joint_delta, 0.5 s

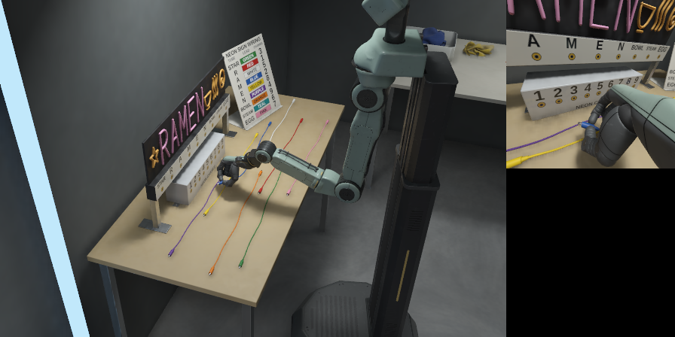R joints 15 -2 111 -7 -63 50, 604 -131 901, 41 25 -88, 56 -83 3, 0, tips 23 43 129, 25 67 131, 8 54 76, -14 52 68. Torso joints 705. Base. Camera 323 1687 2305, 7 -81 -59, -100 -9 0

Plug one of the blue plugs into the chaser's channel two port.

R379535477278387793500t501508496i501493496m500501500r500500500 B500500500
